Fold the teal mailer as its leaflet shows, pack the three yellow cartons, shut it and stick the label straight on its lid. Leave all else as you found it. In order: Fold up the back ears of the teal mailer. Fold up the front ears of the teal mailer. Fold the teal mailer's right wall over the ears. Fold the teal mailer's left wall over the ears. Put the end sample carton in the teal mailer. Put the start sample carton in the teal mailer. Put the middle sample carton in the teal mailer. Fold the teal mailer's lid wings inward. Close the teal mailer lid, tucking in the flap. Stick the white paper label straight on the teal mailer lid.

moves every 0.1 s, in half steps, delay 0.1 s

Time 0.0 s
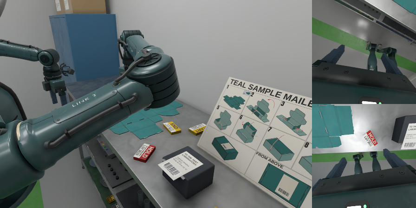C523 R475570410500600500570500429110e494527338 L387591450500600500569500428110e313522449

hold
R500496500 L500496500
R500484500e500484500 L500484500e500484500
R500468500e500468500 L500468500e500466500
R500456500e500458500 L500456500e500458500
R500448500e498454501 L500448500e499456498
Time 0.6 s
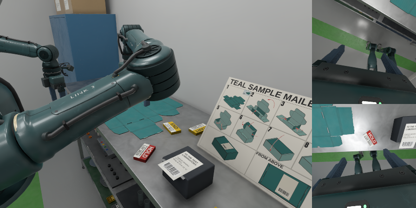C523 R476565410500600500570500429110e494524338 L387585450500600500569500428110e313518448

R500452500e498456501 L500454500e499458498
R500460500e500460500 L500460500e500460500
R500462500e500460500 L500460500e500460500
R500460500e500460500 L500460500e500460500
R500460500e500460500 L500460500e500460500
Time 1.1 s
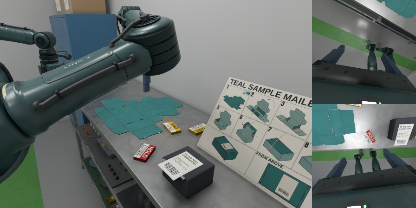C523 R476553410500600500570500429110e493512338 L387573450500600500569500428110e313507448

R500462500e500462500 L500462500e500460500
R500464500e500462500 L500464500e500462500
R500472500e502466499 L500472500e501466502
R500484500e502478499 L500486500e502476504
hold
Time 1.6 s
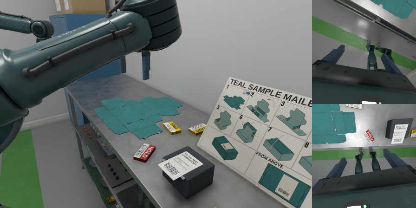C523 R476543410500600500570500429110e493501338 L387564450500600500569500428110e313496448

L500500500
R500500500
hold
hold
B501501500
B502504499
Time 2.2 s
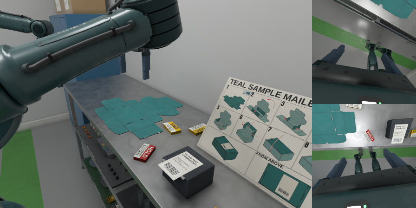C523 R476543410500600500570500429110e494500338 L387564450500600500569500428110e313495449

B503508497
B505512496
B507516495
B509520494
B510523492
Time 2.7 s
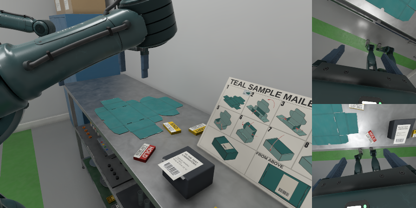C523 R474543415500600500569500428110e492500342 L386564456500600500568500427110e313495454

B511525492
B513528491
B514530490
B515532489
B515534489
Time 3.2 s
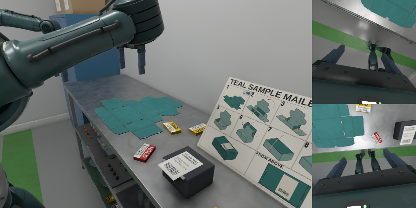C523 R471543428500600500567500426110e487500353 L385564472500600500566500425110e311495472

B516536488
B517537488
B517538488
B517538488
B517538488
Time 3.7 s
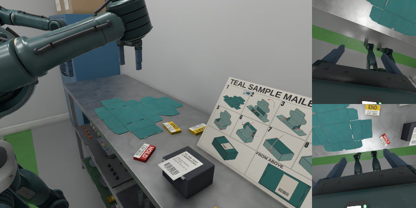C523 R468543444500600500563500423110e480500369 L384564493499600500562500422110e310495495

B517537488
B516536488
B516535488
B515533489
B514531490
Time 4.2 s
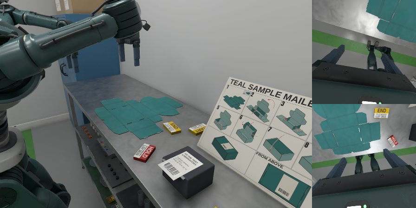C523 R466543461500600500560500420110e474500385 L384564513500600500559500419110e310495519

B513529491
B512526491
B510523492
B509520494
B508517495
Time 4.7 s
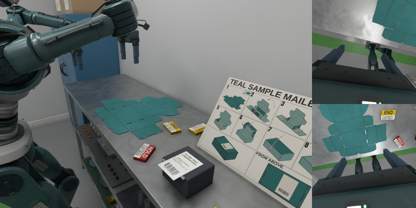C523 R464543473500600500557500418110e470500398 L384564528499600500556500417110e311495538

B506513496
B504509497
B502506498
hold
hold
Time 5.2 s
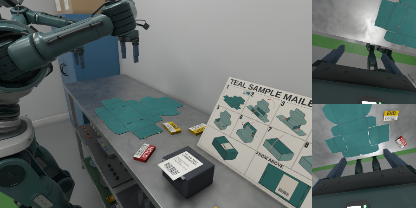C523 R464543478500600500556500417110e468500404 L384564534499600500555500416110e312495545

hold
hold
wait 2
E490502
E465507
E432514
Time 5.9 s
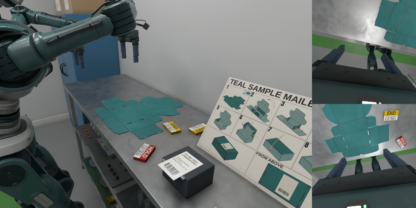C523 R464543478500600500556500417110e468500404 L384564534500600500555500416110e311495545

E403521
E389524
E394523
E417517
hold
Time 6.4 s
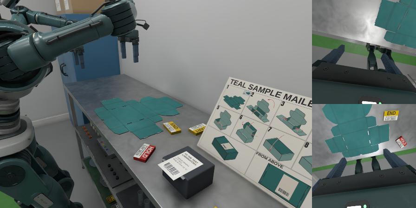C523 R464543478500600500556500417110e468500404 L384564534499600500555500416110e311495545

hold
hold
hold
hold
hold
hold
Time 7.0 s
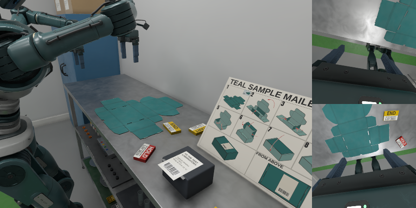C523 R464543478500600500556500417110e468500404 L384564534499600500555500416110e311495545

hold
L499500502500498500500
L498500508501496498500
L496498515499494498500
L494498523497490495500e482512497
L494498530497486495500e478510496
L493500535498484493500e476516496
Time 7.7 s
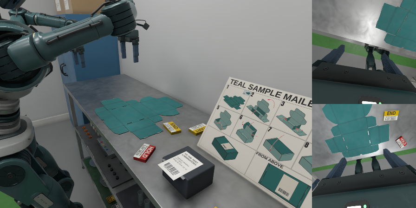C523 R464543478500600500556500417110e468500404 L383563538502600498560497420110e309497545

L488502538496480493500e470526496
L487504542494478492500e468534498
L486508544492478492500e469538498
L486514544490478491500e469546498
L487520542488478491500e472548497
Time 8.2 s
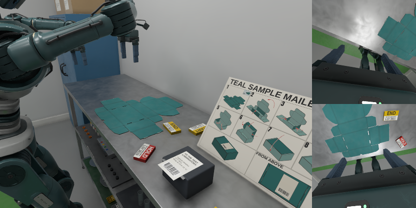C523 R464543478500600500556500417110e468500404 L380565549511599493574488434110e300505545

L490526539486478490500e476554498
L495530534484480490500
L503538530484484490500e495566505
L511546521482486491500e505570505
L522550512481488493500e514572508
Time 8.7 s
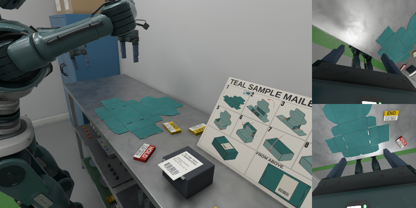C523 R464543478500600500556500417110e468500404 L379573558522596482583471452110e295521545

L532552504481492495500e530566512
L546548498483498495500e538564512
L554548489485502496500e550562513
L562546483486506498500e559552513
L570540479487510501500e570538516
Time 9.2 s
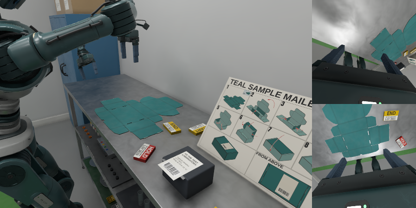C523 R464543478500600500556500417110e468500404 L390587558527590466583460461110e304540548

L575532474491512502500e578528516
L576524472497514503500e581520513
L576518472501516504500e584506512
L575510474504516507500e588494511
L572504478508518508500e587488506
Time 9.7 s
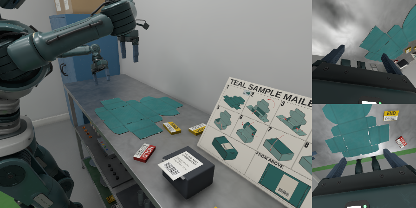C523 R464543478500600500556500417110e468500404 L411595551519589459578461452110e326547552

L570498479513520507500e584476503
L568492478519520505500e581468500
L567488482524522504500e578464496
L562484485524522504500e577462491
L556480492524520504500e567458489
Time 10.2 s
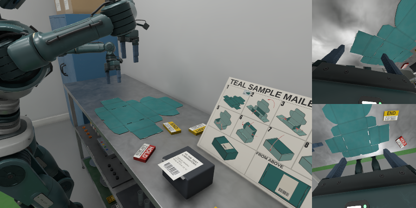C523 R464543478500600500556500417110e468500404 L430593545506596471569475432110e350540552

L548478498524516504500e559458487
L541476502524514502500e551460487
L534474503524512502500e543460486
L528476503520510503500e535464486
L523478506516508502500e530472487
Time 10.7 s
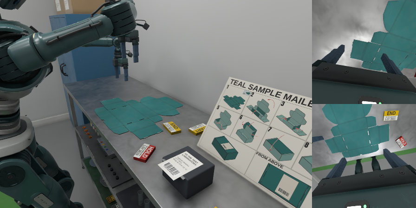C523 R464543478500600500556500417110e468500404 L442587545500600493559494419110e366529548

L519482507514506502500e521480489
L512488503510504501500e512486493
L506494502
hold
hold
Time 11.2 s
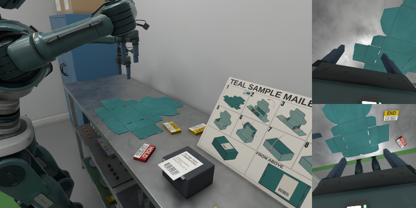C523 R464543478500600500556500417110e468500404 L445583546498600502555502417110e371524546

hold
R511540490500500500460 L496518482500500500460
R520580480500500500460 L493538465500500500460
R525596476500500500460 L490548458500500500460
R525594476500500500460 L490546458499500498460
R523594477500500500462 L490544458499500498461
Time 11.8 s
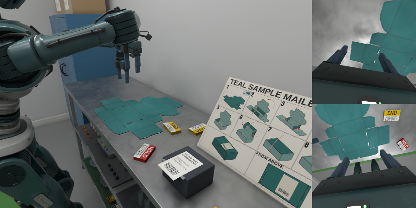C523 R468557475500600500556500417088e471507400 L444590540499600502555502417089e370527546

R523592477 L490544458
R523592477 L492544459
R523594477e507538481 L490546460498500499500e505514497
R523592477 L491548463
R525592477500502500500 L493548465498500499500
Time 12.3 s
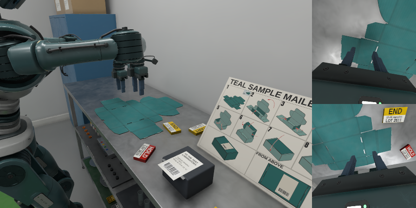C523 R474583468500600500556500417050e474519394 L441602529500600501555501417050e370532546

R523592477 L494552476
R520594478 L496556484
R514594485 L498552493
R508586492 L500542500
R503570497 L502532501
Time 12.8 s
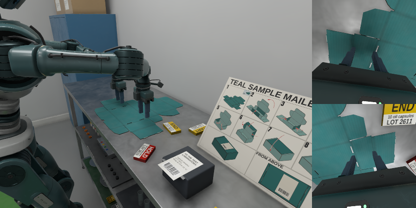C523 R480609463500600500555500416050e475532391 L440616523500600500555500417050e372539544

R499550498 L498524499
R491526494 L489518493
R482520489 L480518489
R474520483 L474518483
R470518480 L470516482
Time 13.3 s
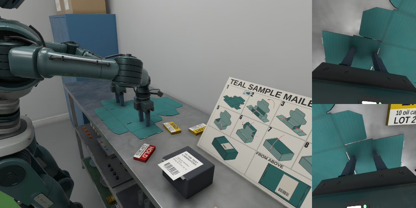C523 R480618462501600501555500417050e474536391 L439619523501600501555500417050e371541544

R477506484 L478504488e492494506
R496494491 L493492504
R543484486498500501500 L507484545499500502500
R584480479499500498500 L515478585501500502500
R598488474497500497500 L515486599503500503500
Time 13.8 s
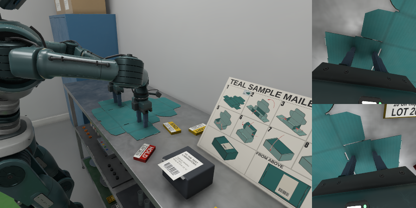C523 R480617459500600500555500417050e474536388 L436618524500600500555500417050e369539546

R589500478 L514500588
R553520489498500499500 L509522552
R518534496e496510514 L504534518
R500526500 L502524501
hold
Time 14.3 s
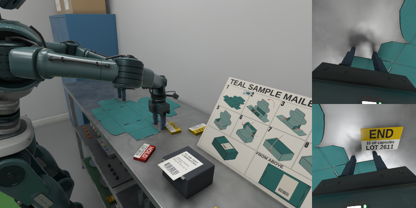C523 R498618455501600498555498417049e474537389 L439620542498600501555502417050e369541545

hold
R498506508 L502506494
R497500518 L505500489
R493500525 L511500482
R491500520 L511500480
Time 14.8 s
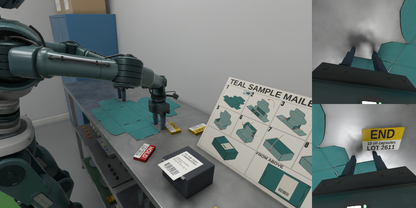C523 R498618456501600498555498417050e474536391 L440620542499600502555502417050e370541545

R493500513 L508500486
R493498511 L507498487
R493488513 L508488486
R490476514 L508476484
R487466517 L511466480
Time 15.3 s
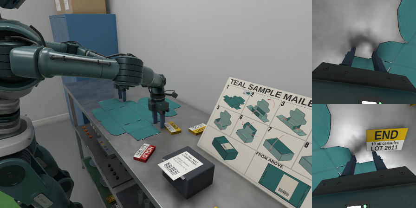C523 R497617458502600496555496417048e474536393 L440619540497600503555504417049e371540544

R484464521 L514464477
R481466524 L517466475e511482499
R484474523 L514474477e511484499
R498496499 L501496498e493496504
R515520475 L484520523e481506509
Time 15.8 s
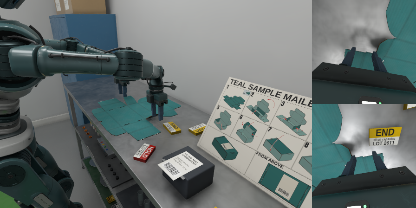C523 R495608460502600497555496416049e474532393 L442610538498600503555504417049e372536545

R518542472 L480542528
R511550482 L487550517
R501536498 L499538502
R494514509 L506514491
R491502512 L507500487
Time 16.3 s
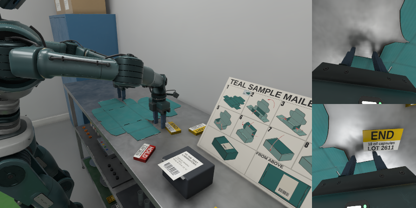C523 R498617456501600498555497417050e474536391 L439619542498600502555502417050e370540545

R491498512503500503500 L507498487497498497500
R493492511514500510500 L507494487486498490500
R490488516526500517500 L510488484475500483500
R486484521532500521500 L514482479468502479500
R483482526532500521500 L517482474468502479500
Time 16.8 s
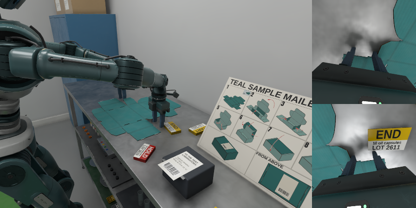C523 R496616459495600508555509417049e474537388 L441618539505600493556491417050e367541546

R479484532530500518500 L521484468470500480500
R476486537526500517500 L525486461474500483500
R475488539512500509500 L527486461e509500496
R473486540498500499500 L527486460502500501500
R475488539489500493500 L527488461511500507500
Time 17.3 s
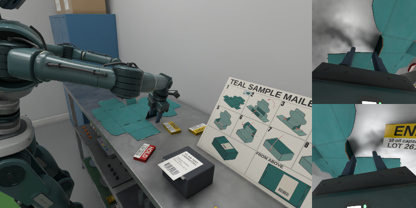C523 R491612467480593530552536422050e474541384 L447613531520593470552464422050e363544547

R479490534486500490500 L523492467514500510500
R480500530486500490500 L520500470514500510500
R480508528486500490500 L518510472514500508500
R483518525485500488500 L517516475518500511500
R488520522483500487500 L513520481519500513500
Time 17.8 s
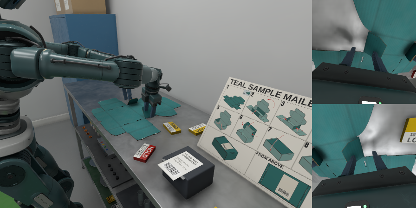C523 R485611476488598518554522419050e473538396 L453613521512598482554478419050e374541542

R490522514479500486500e486492560 L510522486519500513500
R493520511479500486500 L507522489519498513500
R497514505487500493500 L503512495514498508500
R499506502497500497500 L501504498
hold
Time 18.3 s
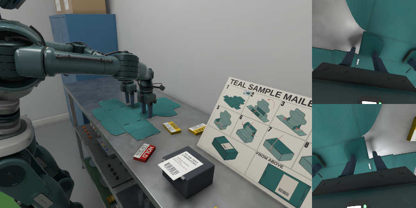C523 R482616480499600502556502417050e470537409 L455618518501600499556498417050e385541535

hold
hold
R501496498 L500496500
R501472496496500499500 L497474503503502503500
R503446495493500496500 L496448507507500506500e503462505
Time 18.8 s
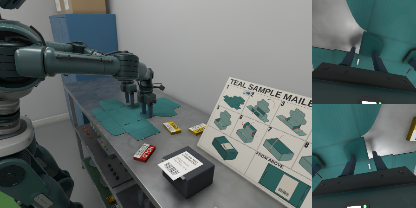C523 R482615480499600501555501417050e470537409 L455617518501600499556499417050e385541535

R509434488495500497500 L493434513505500503500
R509436475 L479436517
R487456449 L447456507
R460480423 L413480494
R449500410 L397500490
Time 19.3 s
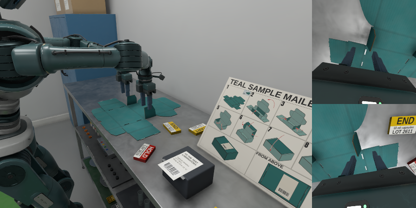C523 R481600471501600498555497417050e473528402 L447602520499600502555502417050e380532540

R452510409 L397512492e421494541
R454518407 L396520493e425496534
R454520407 L398520496
R454518407e495498416 L398520496
R457520410 L402522497
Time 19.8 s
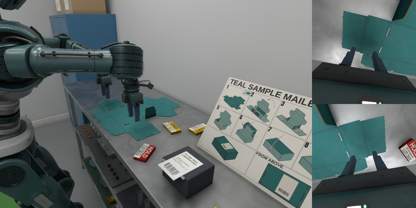C523 R468604446502600498555498417050e475526377 L418606518499600502555502417050e358531552

R463542426 L418542497
R473562445 L441562497
R487562472 L471562499
R496550493 L492552500
R499528502 L500530500
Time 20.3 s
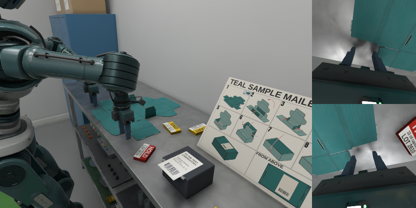C523 R461617431501600498555497417050e473530364 L402619517499600502555502417050e343536554

hold
R500504500
hold
L501508498
R499502504 L504504493
R496500507 L506500485
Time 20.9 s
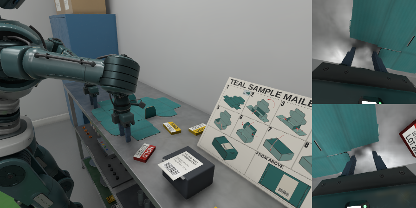C523 R461619431501600498555498417050e473532365 L402620517499600501555501417050e343537554

R492500514500498500500 L511498480502500501500
R489500518 L513500483
L509500488
R493498513 L509498488
R492488514 L509488488
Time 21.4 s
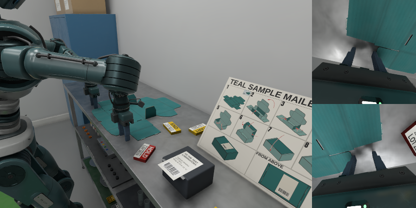C523 R460618432502600497556496417048e474532367 L403620515497600504556504417048e347538553

R492476516 L510476486497500497500
R489466520 L513466483e506484502
R486462521 L516462477e512478501
R483466525 L517466475e515482500
R486474523 L516474477e511494499
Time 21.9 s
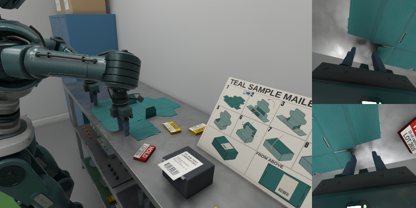C523 R459612434503600496556495417048e474530368 L404613514497600504556505417048e348534553

R500494500 L500494500e487500503
R516520477e493502471 L485520525e467502506
R518542472e494512476 L482542528
R511550482e497516495 L490550516
R501536496e500514508 L499536502
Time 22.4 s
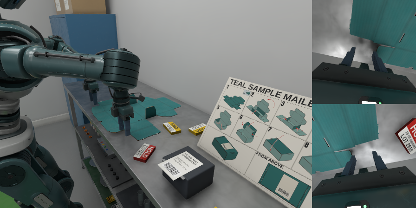C523 R461613432501600498556497417050e473529365 L402615516498600502556503417050e345534554

R496514509e502510509 L506514491
R493500513e502506509 L507500489
R491498512503500503500e501500502 L507496487497500497500
R491492512514500510500 L509492488486500490500
R490486516526500517500 L510488484474500483500
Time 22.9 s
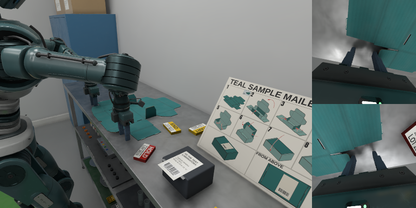C523 R460618433501600498556498417049e474532366 L403619514499600502556502417050e346536553

R486482521532500521500 L514482479468500479500
R483482525532500521500 L517482474468500479500
R479484532530500520500 L521484468470500480500
R476486537526500517500 L524486463474500483500
R475486539513500507500 L526486463488500491500
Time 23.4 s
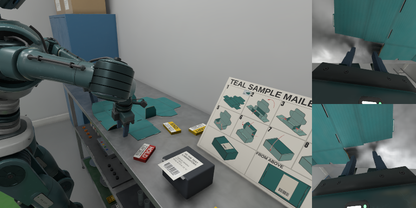C523 R456614438483596524554530421050e470533355 L407615509516596476554471421050e335537554

R473488539499500498500 L527488461502500501500
R476488537491502494500 L526488463509500506500
R478490536487502493500 L523490467514500508500
R479498532486500490500e517490571 L520498470516500508500e569496489
R482510528484500490500 L518510472514500510500
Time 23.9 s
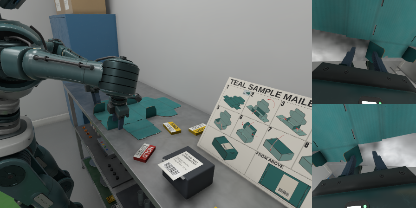C523 R450610448484596524553529420050e473533365 L414611499516596476553472420050e346538553

R485518525482500489500 L517518475516500510500
R487522519483500487500 L513522481517500513500
R488522513481500487500 L510522486521500514500
R491522510481500487500 L507520489521500514500
R497514505487500493500 L503512495513500507500
